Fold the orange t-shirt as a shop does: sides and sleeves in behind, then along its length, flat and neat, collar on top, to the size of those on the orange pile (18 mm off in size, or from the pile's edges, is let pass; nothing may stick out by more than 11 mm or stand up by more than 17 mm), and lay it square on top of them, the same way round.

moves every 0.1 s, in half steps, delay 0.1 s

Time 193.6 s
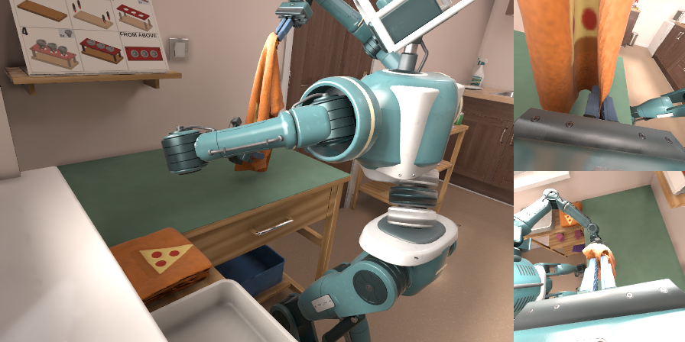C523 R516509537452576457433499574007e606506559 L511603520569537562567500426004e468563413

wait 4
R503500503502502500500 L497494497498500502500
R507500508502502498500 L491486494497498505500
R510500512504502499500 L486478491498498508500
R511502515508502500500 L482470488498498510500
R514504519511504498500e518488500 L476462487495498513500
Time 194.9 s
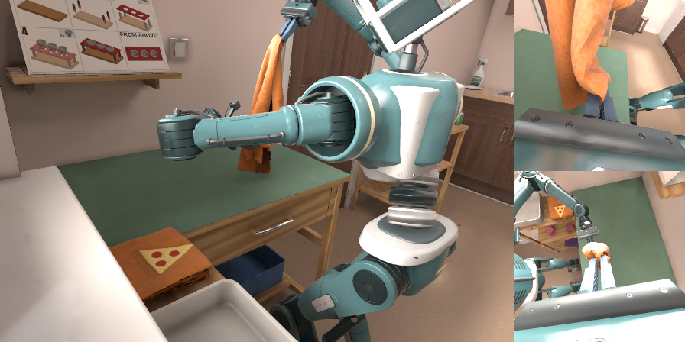C523 R521510543452581467436493576007e611504560 L504591516561550562569505428004e466552408

R516506528513506499500 L469454491495498515500
R516506528513506499500 L471454494495498515500
R515508528513504499500 L471456494494496517500
R515508528513504499500 L471456494494496517500
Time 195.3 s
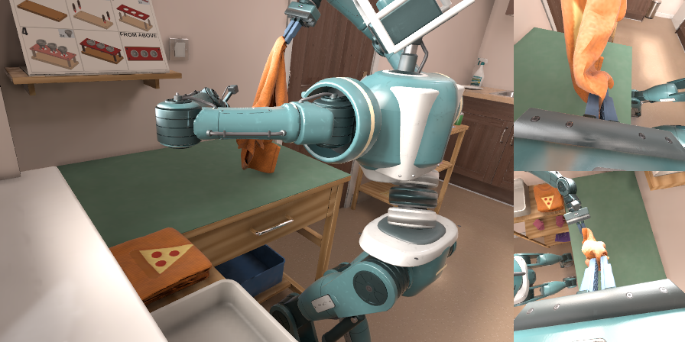C523 R524511549452584476438486577007e614504560 L497581514553559561569511429004e466545406

R514506530513504499500e518492502 L470456496494496517500
R514506530513504499500 L470456498494496517500
R514508530513504499500 L473456500494496517500
R514510530513506497500 L473458500494498517500
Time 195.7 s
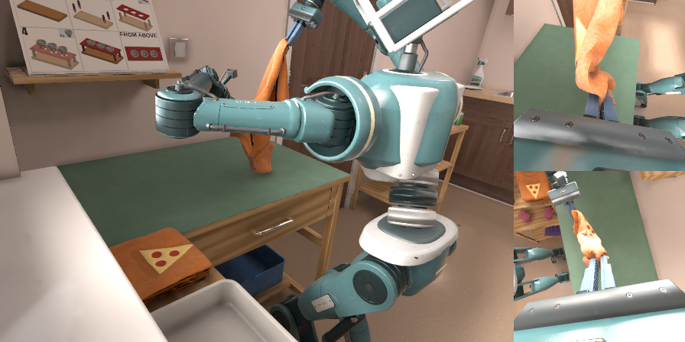C523 R527512555452586486440480578007e618503561 L491572513544568560570516430004e466539406

R512508529513506497500 L473458500494498517500
R512508529513504499500 L473458500495496515500
R514508532513504499500 L475456503494496517500
R514510532515504497500 L474458505494496519500
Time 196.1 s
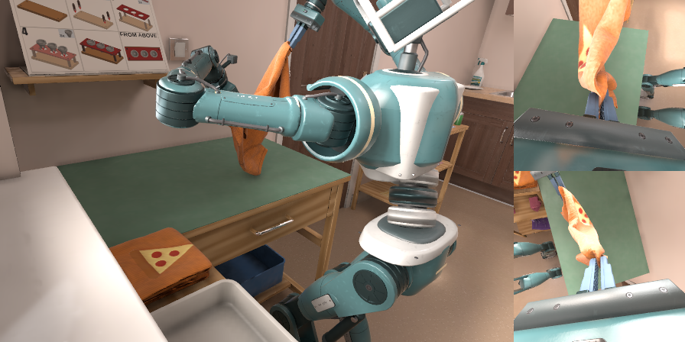C523 R530514561453588495443473577007e620503561 L485563513534575557569522431004e466535408

R512510531515504497500 L476458507493494521500
R510510531513504495500 L474460507493494521500
R511510533513504495500 L474460509493494521500e505462526
R509510533513502495500 L471460510493494521500
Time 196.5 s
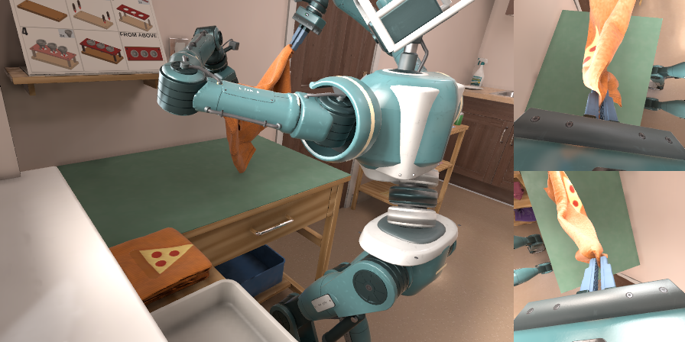C523 R532517568455589506444467576007e622504562 L480554514521581554568528432004e466529412

R509512533513502495500e509496498 L471460512493494523500
R509512535513504495500 L472462515493494523500
R509514537513504495500 L472462516493494521500
R509514537513504497500 L470462518493494521500
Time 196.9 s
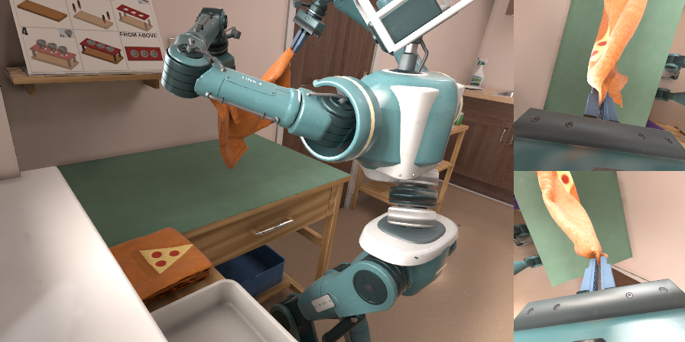C523 R535519575459590516444462574007e623503562 L474546517505586550565535433004e468522418

R507514536513504497500 L469462520493494523500
R507514536513504495500 L471462522493494523500
R506516538513504495500 L471462522493494521500
R506516540513504495500 L471464522493494521500
